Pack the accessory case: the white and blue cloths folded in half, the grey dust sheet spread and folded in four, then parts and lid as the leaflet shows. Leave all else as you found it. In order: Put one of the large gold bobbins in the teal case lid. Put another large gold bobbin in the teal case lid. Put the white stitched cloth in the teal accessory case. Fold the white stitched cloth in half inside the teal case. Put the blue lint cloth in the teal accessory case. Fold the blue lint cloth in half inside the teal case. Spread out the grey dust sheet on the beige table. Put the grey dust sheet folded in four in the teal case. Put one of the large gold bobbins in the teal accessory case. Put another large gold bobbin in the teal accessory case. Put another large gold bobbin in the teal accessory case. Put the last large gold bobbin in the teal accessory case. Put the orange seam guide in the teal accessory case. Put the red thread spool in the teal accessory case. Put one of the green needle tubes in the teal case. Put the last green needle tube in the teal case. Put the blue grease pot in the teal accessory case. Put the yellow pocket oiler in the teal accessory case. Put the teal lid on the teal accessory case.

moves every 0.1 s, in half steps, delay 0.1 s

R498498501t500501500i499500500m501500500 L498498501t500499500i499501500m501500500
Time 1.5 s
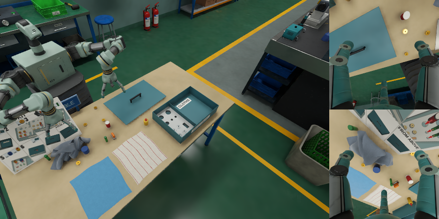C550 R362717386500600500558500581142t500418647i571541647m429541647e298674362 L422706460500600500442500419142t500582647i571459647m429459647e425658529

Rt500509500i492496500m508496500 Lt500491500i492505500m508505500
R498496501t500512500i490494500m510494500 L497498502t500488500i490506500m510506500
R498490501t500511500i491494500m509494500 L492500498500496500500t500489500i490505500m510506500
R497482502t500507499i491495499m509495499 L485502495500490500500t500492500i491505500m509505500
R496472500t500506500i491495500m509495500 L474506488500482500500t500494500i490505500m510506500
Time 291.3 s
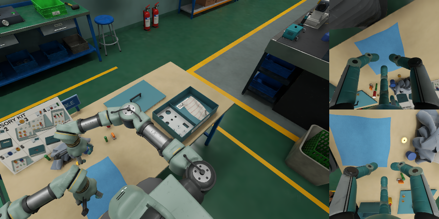C550 R406716343500600501476499597036t500474647i522513646m477513647e475646360 L429717296500600501434501425028t500522646i519489646m481489647e378666252

B499524499
B500519500
B500514500
B500509500
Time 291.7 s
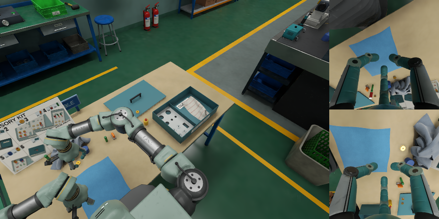C550 R399716336500600501476499597036t500474647i522513646m477513647e468646353 L423717290500600501434501425028t500522646i519489646m481489647e371666246

hold
hold
hold
hold
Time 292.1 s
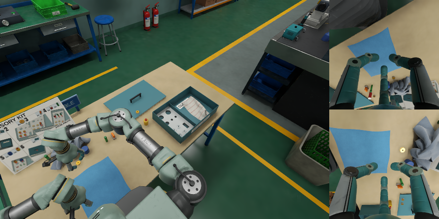C550 R398716335500600500476500597036t500474647i522513646m477513647e467646352 L422717289500600501434500425028t500522646i519489646m481489647e369666244

hold
hold
R503498498t500493500i506503500m495503500 Lt500507500i506497500m494497500
R507498500500502500500t500485500i513507500m487507500 L500498500500502500500t500516500i513493500m487492500
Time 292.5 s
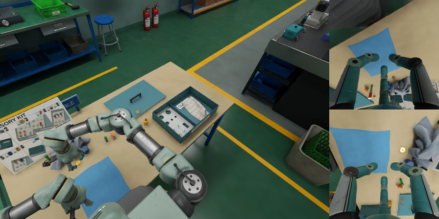C550 R398716335500600500476500597036t500474647i522513646m477514647e466646351 L422717289500600501434501425028t500522646i519489646m481489647e369666244

R517500504500508500500t500478500i520511500m481511500 L498500504500508500500t500522500i519489500m481489500
R527502504500514500500t500475500i523513500m478513500 L493504504500514500500t500525500i522487500m477487500
R540506507500522500500 L487508506500522500500t500521500i520488500m480489500
R550510508500528500500 L481510507501530502500
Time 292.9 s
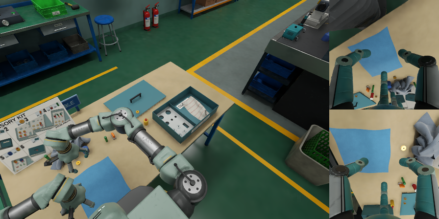C550 R401717336500600501481499598087t500447647i545526647m456526647e468646353 L421717289500600501430501428079t500549647i541477647m459476647e369665243

R559512510500532500500 L476512511501534502500
R560512509500534500500 L476512511501536502500
R563512510500534500500m499500500 L476514511498536501500
R563512510500536500500 L474512512500538500500
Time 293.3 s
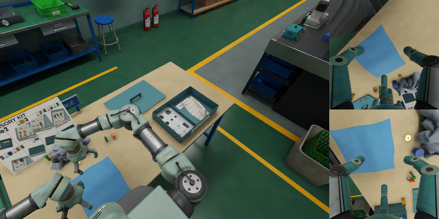C550 R410719337500600501499499600099t500442647i550529646m451529647e475648359 L417720291500600501418500443099t500558647i550471647m450472647e368664241

R563514510500536500500 L473514510500538500500
R563514510500536500500 L474514512500538500500
R560516509500534500500 L476518511501538502500
R559518507498534501500 L479522511501538502500
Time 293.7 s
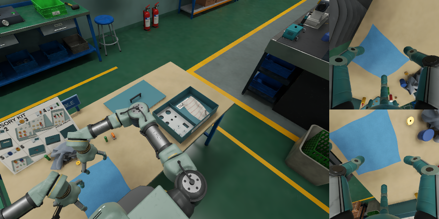C550 R420722339500600501520499598099t500442647i550529646m450529647e483651364 L412723293500600500407500463099t500558647i550471647m450471647e367663239

R553526504498534501500 L483530514501538502500
R547536499498536501500 L487540518502538499500
R541546493498536501500 L493548519502536499500
R536554489498534501500 L496554519502536499500
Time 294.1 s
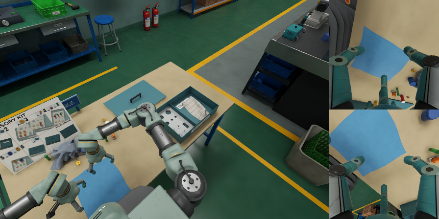C550 R428727339499600500539500592099t500442647i550529646m450529647e491655368 L409728296500600501401501484099t500558647i550471647m450471647e367663239

R532558487498534501500 L496556519503536501500
R529560486498534501500e522562498 L494558520503538501500
R529562486497534502500 L496558519504538500500
R529562486497534502500 L496556519503538498500
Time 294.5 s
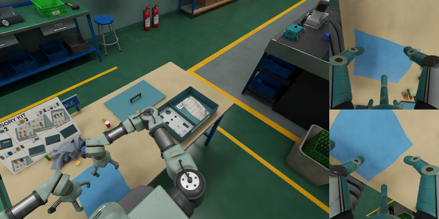C550 R433737337499600499557502582099t500442647i550529646m450529647e495663369 L408738299501600502400501506099t500558647i550471647m450471647e369667240

R529560486497534502500 L496556519503536498500
R529556486498532501500 L496552519502534499500
R526548488498528501500 L496546517503530501500
R520538490498522501500 L499534513503524501500
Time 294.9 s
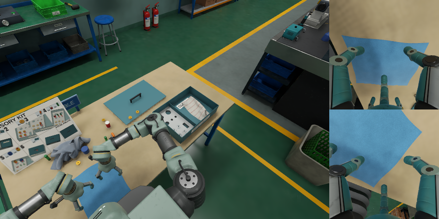C550 R438747335497600498572504570099t500442647i550529646m450529647e500673368 L407748303503600503404502526099t500558647i550471647m450471647e370672242

R513524494 L500522507503516501500
R507512496501506502500
hold
L502498499
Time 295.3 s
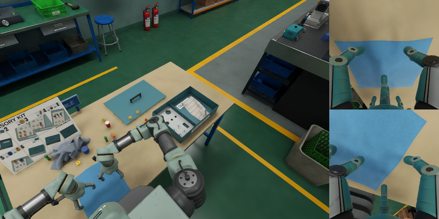C550 R439752334496600497577504564099t500442647i550529646m450529647e502678368 L407752305503600504406502535099t500558647i550471647m450471647e372674243

L502498499
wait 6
R501498497 L502498499
R501500497 L502500499
R501506497 L502506499
R502512499 L502512499
